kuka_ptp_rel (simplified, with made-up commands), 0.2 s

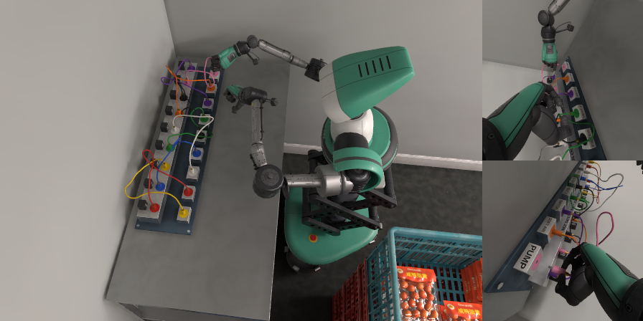R joints 27 47 9 92 79 -53 -106, 640 -437 98, 85 -26 -45, 29 96 0, 2, tips 17 34 106, 18 57 108, 6 45 62, -10 44 56, -22 42 50. L joints 106 17 -81 101 65 -64 1, 515 -128 176, 50 10 -86, -20 98 0, 11, tips 17 -29 106, 18 -65 108, 6 -44 74, -10 -40 66, -21 -39 59. Torso joints 193. Base. Camera 368 874 1412, 6 -51 -86, -100 -8 -2

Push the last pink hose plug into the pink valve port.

R: PTP_REL {A1 -0.30, A2 -1.24, A3 0.13, A4 -1.09, A5 0.88, A6 0.88, A7 -1.62}
R: GRIP(0.0)
L: PTP_REL {A1 -0.01, A2 -0.03, A3 -0.01, A4 -0.07, A5 0.01, A6 0.02, A7 -0.03}
L: GRIP(11.2)
